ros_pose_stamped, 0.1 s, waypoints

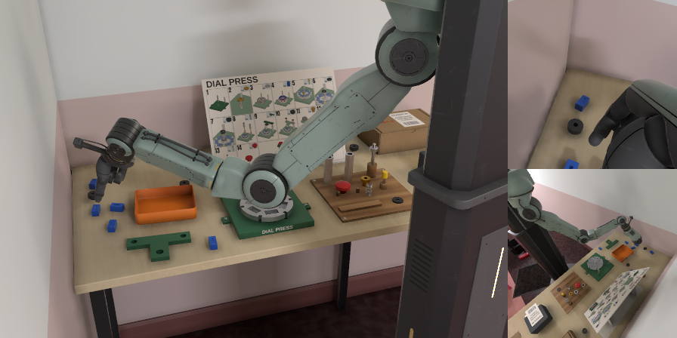R 690 456 854, 18 34 -92, 89 -46 0, 27, tips 19 25 149, 19 88 150, 8 53 90, -13 48 80. Base. Camera -611 769 1588, 76 -46 -47, -52 -85 -1
pose: {position: {x: 0.6899, y: 0.4555, z: 0.8537}, orientation: {x: -0.839, y: -0.508, z: -0.167, w: 0.100}}
gripper: {position: 0.0266}
thumb: {thumb_x: 0.0191, thumb_y: 0.0246, thumb_z: 0.1486}
index: {index_x: 0.0195, index_y: 0.0878, index_z: 0.1504}
middle: {middle_x: 0.0078, middle_y: 0.0527, middle_z: 0.0897}
ring: {ring_x: -0.0134, ring_y: 0.0484, ring_z: 0.0799}
base: {forward: 0.0000, left: 0.0000, turn_left: 0.000}

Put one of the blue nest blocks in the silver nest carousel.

pose: {position: {x: 0.6951, y: 0.4641, z: 0.8337}, orientation: {x: -0.839, y: -0.509, z: -0.167, w: 0.099}}
thumb: {thumb_x: 0.0192, thumb_y: 0.0242, thumb_z: 0.1486}
index: {index_x: 0.0196, index_y: 0.0876, index_z: 0.1498}
middle: {middle_x: 0.0076, middle_y: 0.0530, middle_z: 0.0895}
ring: {ring_x: -0.0134, ring_y: 0.0483, ring_z: 0.0806}
base: {forward: -0.0005, left: 0.0000, turn_left: 0.000}
